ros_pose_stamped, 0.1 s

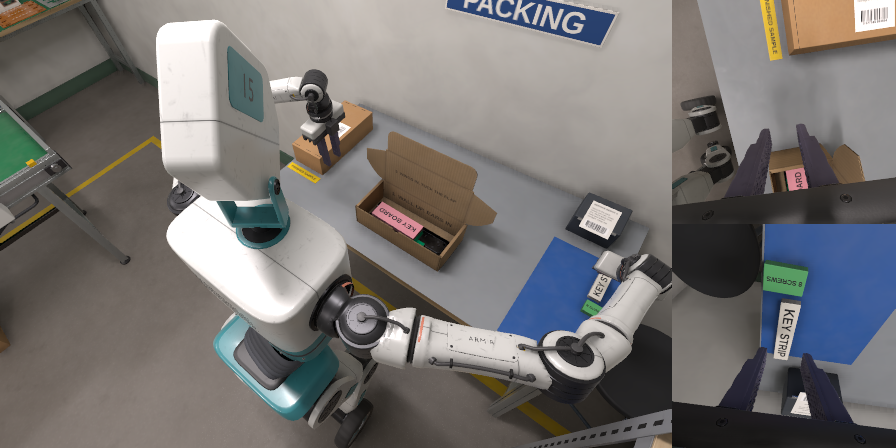R 602 -606 92, 53 -2 -84, 3 100 0, 46. L 465 191 200, 9 -1 -100, 100 -4 9, 34. Base. Camera -110 -385 976, 40 43 -81, 62 -78 -10
right_pose: {position: {x: 0.6022, y: -0.6057, z: 0.0922}, orientation: {x: 0.015, y: 0.960, z: -0.006, w: 0.279}}
right_gripper: {position: 0.0459}
left_pose: {position: {x: 0.4647, y: 0.1909, z: 0.1998}, orientation: {x: 0.722, y: 0.690, z: 0.030, w: 0.033}}
left_gripper: {position: 0.0342}
base: {forward: 0.0000, left: 0.0000, turn_left: 0.000}

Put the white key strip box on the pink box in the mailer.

right_pose: {position: {x: 0.6022, y: -0.6061, z: 0.0596}, orientation: {x: 0.012, y: 0.961, z: -0.006, w: 0.278}}
left_pose: {position: {x: 0.4648, y: 0.1909, z: 0.1997}, orientation: {x: 0.722, y: 0.690, z: 0.030, w: 0.033}}
